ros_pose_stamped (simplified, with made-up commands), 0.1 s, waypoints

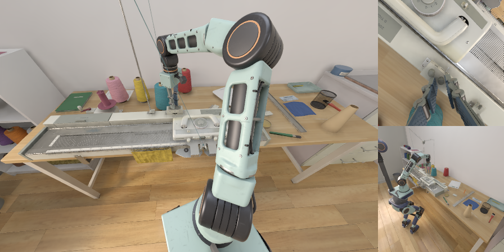R 555 -26 109, 1 -1 -100, -63 78 -1, 20. Base. Camera -5 106 525, 64 -25 -72, -36 -93 0
pose: {position: {x: 0.5545, y: -0.0262, z: 0.1087}, orientation: {x: -0.333, y: 0.943, z: -0.004, w: 0.003}}
gripper: {position: 0.0196}
base: {forward: 0.0000, left: 0.0000, turn_left: 0.000}

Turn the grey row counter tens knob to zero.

pose: {position: {x: 0.5534, y: -0.0261, z: 0.1085}, orientation: {x: -0.334, y: 0.943, z: -0.004, w: 0.003}}
base: {forward: -0.0007, left: -0.0009, turn_left: 0.000}
